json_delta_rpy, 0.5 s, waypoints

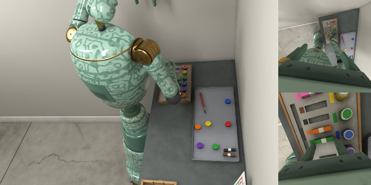R 302 -157 40, 15 7 -99, 41 -91 0, 61. L 345 -47 637, 0 0 -100, 0 -100 0, 110. Base. Camera -741 -918 1390, 48 51 -72, 53 -82 -23

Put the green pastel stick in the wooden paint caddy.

{"right": {"position": {"x": -0.4, "y": 0.7, "z": -4.5}, "rotation": {"roll": 0.1, "pitch": 0.0, "yaw": 0.0}, "grip": 0.48}, "left": {"position": {"x": 0.0, "y": -0.1, "z": 0.0}}, "base": {"forward": 0.0, "left": 0.1, "turn_left": 0.0}}
